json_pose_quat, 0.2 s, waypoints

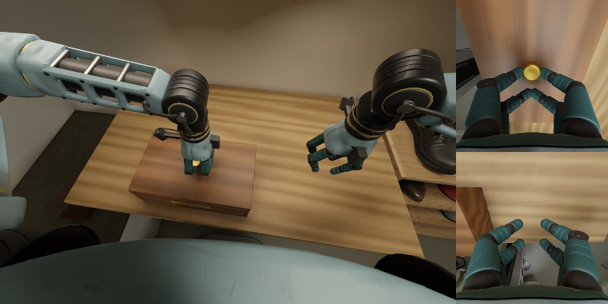R 327 -209 975, 0 0 -100, -7 -100 0, 26, tips 19 -21 131, 19 21 131, -19 21 131, -19 -21 131. L 324 89 929, -2 0 -100, 100 -7 -2, 20, tips 18 18 130, 19 -18 130, -19 -6 126, -19 4 126. Base. Camera 119 5 1353, 50 4 -87, 8 -100 0
{"right": {"position": [0.327, -0.209, 0.975], "rotation": [0.000, 0.999, -0.037, 0.002], "gripper": 0.026, "thumb": [0.019, -0.021, 0.131], "index": [0.019, 0.021, 0.131], "middle": [-0.019, 0.021, 0.131], "ring": [-0.019, -0.021, 0.131]}, "left": {"position": [0.324, 0.089, 0.929], "rotation": [0.010, -0.731, -0.682, 0.007], "gripper": 0.020, "thumb": [0.018, 0.018, 0.130], "index": [0.019, -0.018, 0.130], "middle": [-0.019, -0.006, 0.126], "ring": [-0.019, 0.004, 0.126]}, "base": [0.000, 0.000, 0.000]}

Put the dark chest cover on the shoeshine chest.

{"right": {"position": [0.328, -0.209, 0.975], "ring": [-0.019, -0.020, 0.131]}, "left": {"position": [0.325, 0.089, 0.929], "rotation": [0.010, -0.732, -0.682, 0.008], "gripper": 0.017, "thumb": [0.018, 0.019, 0.130], "index": [0.019, -0.019, 0.130], "ring": [-0.019, 0.006, 0.126]}}
